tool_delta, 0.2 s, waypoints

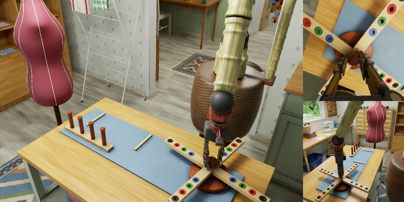R 243 770 771, 0 100 0, -100 0 10, 34. Camera 875, 0 54 84, 100 0 0

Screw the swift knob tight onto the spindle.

R500501500500500499512
